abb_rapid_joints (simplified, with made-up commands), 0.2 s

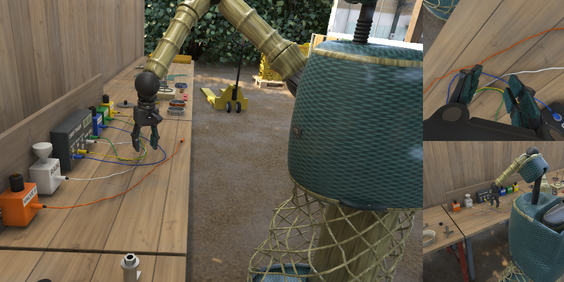R joints 135 29 22 114 -62 -44 122, 680 -240 104, 2 -4 -100, 95 30 1, 55. Torso joints 601. Base. Camera 705 879 575, -23 -90 -37, -97 21 9
MoveAbsJ [135.3,28.7,22.2,114.3,-62.4,-43.7,122.3], v10, fine, tool0;
g_MoveTo 55.4;
Set_torso [600.7];
Set_base [0.0,0.0,0.0];

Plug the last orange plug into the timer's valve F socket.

MoveAbsJ [139.6,30.9,15.7,118.3,-62.7,-41.9,131.7], v400, fine, tool0;
Set_torso [599.2];
